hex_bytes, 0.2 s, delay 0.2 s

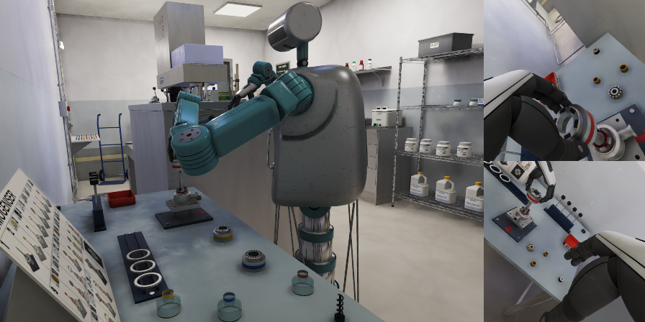R 11 45 1409, 0 100 0, -89 0 -45, 96, tips 15 -12 123, 21 106 124, 4 106 125. L -219 189 1079, -1 100 0, 61 0 -79, 50, tips 16 -13 124, 24 -78 126, 7 -78 126. Base. Camera 393, -1 18 98, 100 3 0

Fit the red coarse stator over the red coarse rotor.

80080080080080080000080080080080080080080080080080280592A80A80B80EA0A800800800800800800800800800800800800
